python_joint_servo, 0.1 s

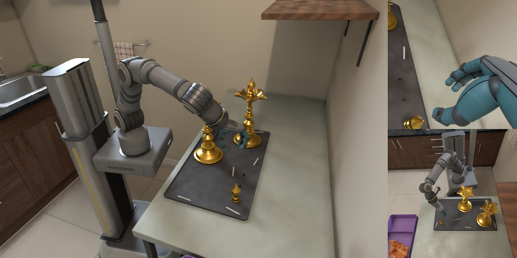R joints 37 22 2 74 35 69 -71, 505 -198 207, 0 1 -100, 89 45 0, 36, tips 13 15 104, 20 64 105, 5 64 105. Torso joints 466. Base. Camera 543 -799 660, -21 81 -54, 98 21 -6
arm.servo_j([0.648, 0.386, 0.027, 1.300, 0.606, 1.203, -1.244])
arm.gripper.move(0.036)
arm.move_thumb(0.013, 0.015, 0.104)
arm.move_index(0.020, 0.064, 0.105)
arm.move_middle(0.005, 0.064, 0.105)
torso.move(0.466)
base.move(0.000, 0.000, 0.000)

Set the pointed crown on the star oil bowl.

arm.servo_j([0.685, 0.528, 0.039, 1.295, 0.639, 1.120, -1.389])
arm.gripper.move(0.043)
arm.move_thumb(0.013, 0.011, 0.105)
arm.move_index(0.020, 0.068, 0.105)
arm.move_middle(0.005, 0.067, 0.105)
